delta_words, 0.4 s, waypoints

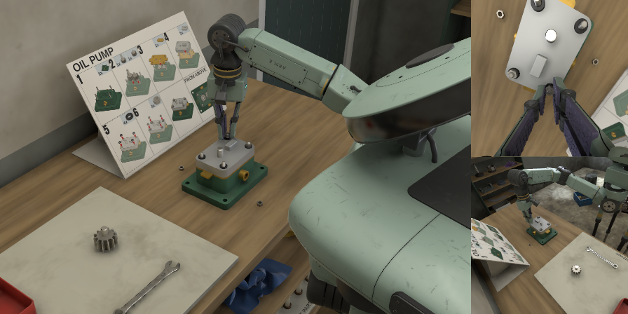R -12 737 1168, 0 100 0, -98 0 19, 11. Base. Camera 848, 1 57 82, 100 -1 0

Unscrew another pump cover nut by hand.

R away 1 ccw 48 close 11 B500500500
